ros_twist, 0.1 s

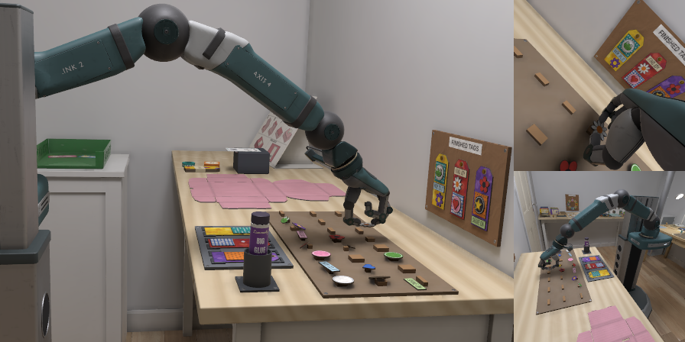R 153 -731 29, 2 0 -100, 8 -100 0, 13, tips 18 27 106, 18 66 108, 6 44 67. Base. Camera -951 -278 343, 97 -19 -17, -18 -98 4

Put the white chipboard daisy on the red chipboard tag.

twist: {linear: {x: 0.007, y: 0.193, z: 0.008}, angular: {x: -0.01, y: 0.00, z: 0.05}}
gripper: {position: 0.010}
thumb: {thumb_x: 0.000, thumb_y: 0.000, thumb_z: 0.000}
index: {index_x: 0.000, index_y: 0.000, index_z: 0.000}
middle: {middle_x: 0.000, middle_y: 0.000, middle_z: 0.000}
cmd_vel: {linear: {x: 0.000, y: 0.000}, angular: {z: 0.00}}
